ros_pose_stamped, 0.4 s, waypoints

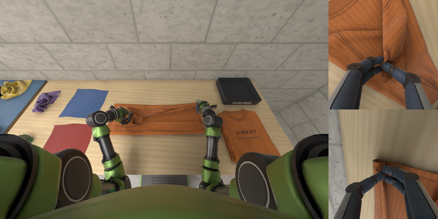R 548 -249 44, 59 0 -80, -79 -21 -58, 0, tips 0 -4 141, 12 6 144, -12 7 144. L 435 238 63, 24 -12 -96, 66 -70 26, 0, tips 0 4 141, 12 -7 144, -12 -7 144. Base. Head 0 58. Camera 101 0 721, 53 0 -85, 0 -100 0
right_pose: {position: {x: 0.5483, y: -0.2491, z: 0.0440}, orientation: {x: -0.740, y: 0.596, z: -0.243, w: 0.196}}
right_gripper: {position: 0.0000}
right_thumb: {thumb_x: 0.0000, thumb_y: -0.0044, thumb_z: 0.1410}
right_index: {index_x: 0.0115, index_y: 0.0064, index_z: 0.1444}
right_middle: {middle_x: -0.0115, middle_y: 0.0071, middle_z: 0.1444}
left_pose: {position: {x: 0.4350, y: 0.2382, z: 0.0629}, orientation: {x: 0.919, y: 0.371, z: 0.089, w: 0.103}}
left_gripper: {position: 0.0000}
left_thumb: {thumb_x: 0.0000, thumb_y: 0.0043, thumb_z: 0.1412}
left_index: {index_x: 0.0115, index_y: -0.0072, index_z: 0.1445}
left_middle: {middle_x: -0.0115, middle_y: -0.0075, middle_z: 0.1445}
base: {forward: 0.0000, left: 0.0000, turn_left: 0.000}
head: {pan: 0.000, tilt: 1.011}

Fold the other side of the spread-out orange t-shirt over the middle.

right_pose: {position: {x: 0.5493, y: -0.2506, z: 0.0691}, orientation: {x: -0.750, y: 0.606, z: -0.208, w: 0.167}}
right_thumb: {thumb_x: 0.0000, thumb_y: 0.0095, thumb_z: 0.1335}
right_index: {index_x: 0.0115, index_y: -0.0076, index_z: 0.1374}
right_middle: {middle_x: -0.0115, middle_y: -0.0055, middle_z: 0.1388}
left_pose: {position: {x: 0.4539, y: 0.2163, z: 0.1171}, orientation: {x: 0.896, y: 0.426, z: 0.085, w: 0.090}}
left_thumb: {thumb_x: 0.0000, thumb_y: -0.0099, thumb_z: 0.1335}
left_index: {index_x: 0.0115, index_y: 0.0063, index_z: 0.1380}
left_middle: {middle_x: -0.0115, middle_y: 0.0051, middle_z: 0.1378}
base: {forward: 0.0004, left: -0.0001, turn_left: 0.000}
